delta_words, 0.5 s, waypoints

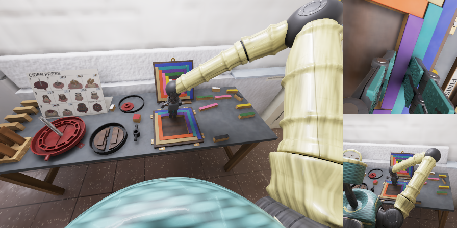R 6 593 561, -3 98 19, -12 -20 97, 25. Base. Camera 1347, 0 73 68, 100 0 0

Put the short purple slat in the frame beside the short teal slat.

R right 2 up 15 open 5 B500500500
